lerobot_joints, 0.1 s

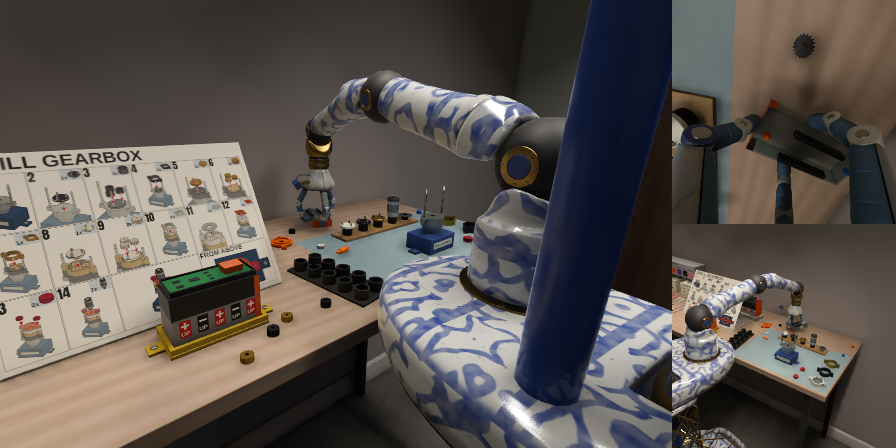R joints 0 69 -8 41 8 69 3, 703 -35 27, 0 0 -100, 99 -16 0, 61, tips 0 -37 145, 33 20 146, -34 20 146. Torso joints 593. Base. Camera -181 448 332, 81 -50 -30, -52 -85 2
{"j1.pos": 0.2, "j2.pos": 69.5, "j3.pos": -8.4, "j4.pos": 41.4, "j5.pos": 8.5, "j6.pos": 69.4, "j7.pos": 3.0, "grip.pos": 43, "thumb_x.pos": 0.0, "thumb_y.pos": -37.0, "thumb_z.pos": 145.1, "index_x.pos": 33.4, "index_y.pos": 19.5, "index_z.pos": 145.7, "middle_x.pos": -34.0, "middle_y.pos": 19.6, "middle_z.pos": 145.8, "t1.pos": 593.5, "forward.pos": 0.0, "left.pos": 0.0, "turn_left.pos": 0.0}

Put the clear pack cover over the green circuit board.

{"j1.pos": 0.1, "j2.pos": 66.8, "j3.pos": -8.3, "j4.pos": 42.9, "j5.pos": 8.2, "j6.pos": 70.7, "j7.pos": 2.4, "grip.pos": 32, "thumb_x.pos": 0.0, "thumb_y.pos": -0.1, "thumb_z.pos": 128.1, "index_x.pos": -12.5, "index_y.pos": -6.7, "index_z.pos": 115.7, "middle_x.pos": 12.1, "middle_y.pos": -7.0, "middle_z.pos": 115.0, "t1.pos": 593.5, "forward.pos": 0.0, "left.pos": -0.1, "turn_left.pos": 0.0}
